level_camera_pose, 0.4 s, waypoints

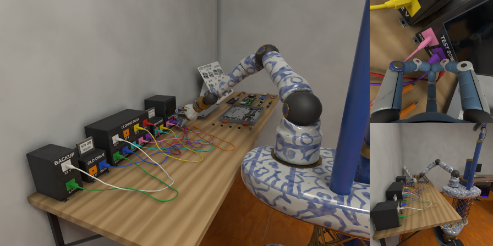R -57 454 1278, -69 62 38, 13 -41 90, 3, tips 0 -10 133, 8 4 132, -8 6 134. Base. Camera 494, -1 34 94, 100 4 0
R486614570431562538513459590003t500500500i500500500m500500500 B500500500

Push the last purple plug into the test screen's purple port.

R485613570431562538513459590000t500502499i499500499m503498498
